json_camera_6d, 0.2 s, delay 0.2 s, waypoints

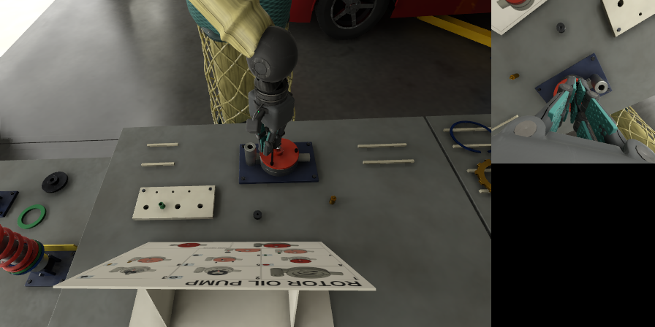R 58 -48 630, 6 58 81, -68 -57 46, 4. Base. Camera 632, -6 -59 -81
{"arm": {"position": [0.058, -0.048, 0.630], "rotation": [-0.733, 0.577, -0.360, -0.678, -0.573, 0.460], "gripper": 0.004}, "base": [0.000, 0.000, 0.000]}

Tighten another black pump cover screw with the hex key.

{"arm": {"position": [0.055, -0.054, 0.636], "rotation": [-0.995, -0.034, 0.094, 0.082, -0.812, 0.577], "gripper": 0.000}, "base": [0.000, 0.000, 0.001]}
